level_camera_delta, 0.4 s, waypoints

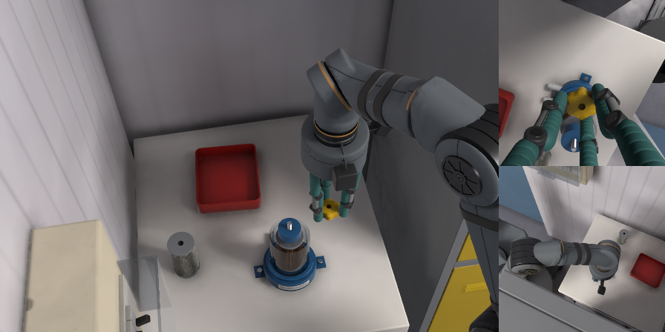R 87 917 609, 0 100 0, 94 0 -33, 35. Camera 1089, -4 79 61, 100 5 0

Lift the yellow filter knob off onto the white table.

R545576516501552500465
